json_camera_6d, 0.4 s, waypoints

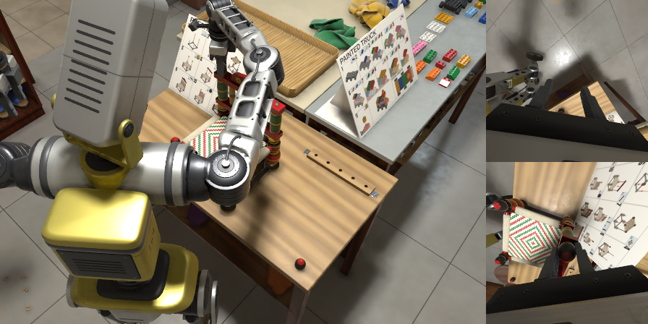R -65 -288 1341, -1 62 78, 15 -77 62, 30. L -611 -157 1169, 0 62 79, 1 -79 62, 54. Base. Camera 1899, 0 -62 -78
{"right": {"position": [-0.065, -0.288, 1.341], "rotation": [-0.988, -0.123, 0.092, 0.154, -0.772, 0.616], "gripper": 0.030}, "left": {"position": [-0.611, -0.157, 1.169], "rotation": [-1.000, -0.010, 0.010, 0.015, -0.786, 0.618], "gripper": 0.054}, "base": [0.000, 0.000, 0.000]}

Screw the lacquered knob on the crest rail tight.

{"right": {"position": [-0.065, -0.289, 1.341], "rotation": [-0.514, -0.674, 0.531, 0.858, -0.399, 0.324], "gripper": 0.000}, "left": {"position": [-0.611, -0.157, 1.170], "rotation": [-1.000, -0.005, 0.006, 0.008, -0.786, 0.618], "gripper": 0.054}, "base": [0.000, 0.000, 0.000]}
